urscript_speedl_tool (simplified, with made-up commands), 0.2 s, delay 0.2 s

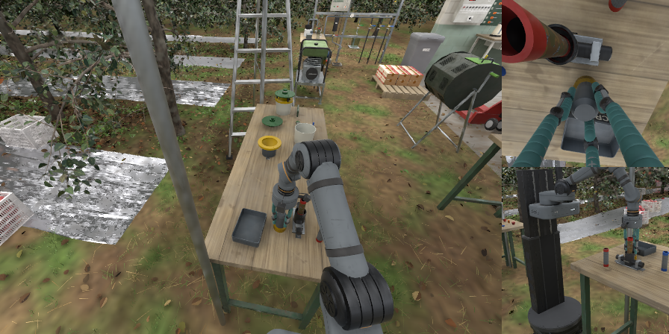R 132 797 563, -1 100 1, 64 1 -77, 40. Base. Camera 848, 0 65 76, 100 0 0

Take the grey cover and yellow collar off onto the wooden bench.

speedl(in_tool([0.000, 0.000, 0.000, 0.00, 0.00, 0.00]), a=5)
rq_move(145)
set_base([0.000, 0.000, 0.00])
